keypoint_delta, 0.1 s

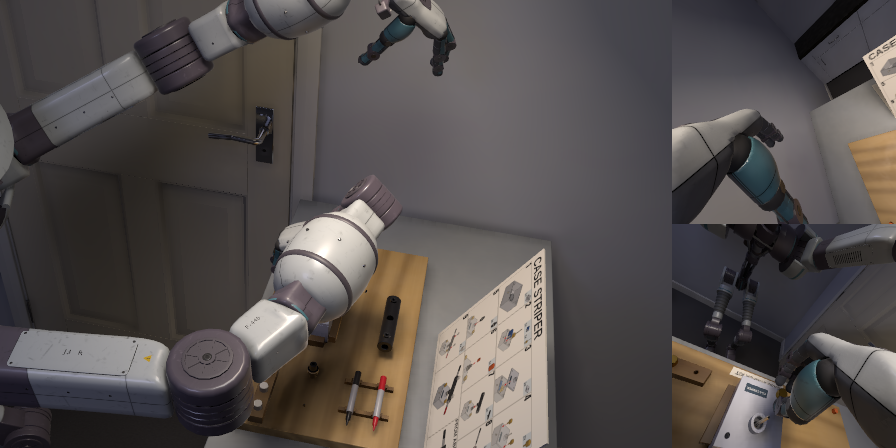R -6 1060 1130, -3 100 3, -93 -4 37, 18, tips 21 38 154, 34 77 155, 9 77 155. L 167 680 1332, -21 93 31, -97 -16 -21, 119, tips 21 14 152, 30 -130 154, 6 -130 154. Base. Camera 1157, 4 63 78, 100 -6 0

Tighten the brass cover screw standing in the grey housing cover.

R500499504498499508501500481t500500500 L499500500t500500500 B500500500
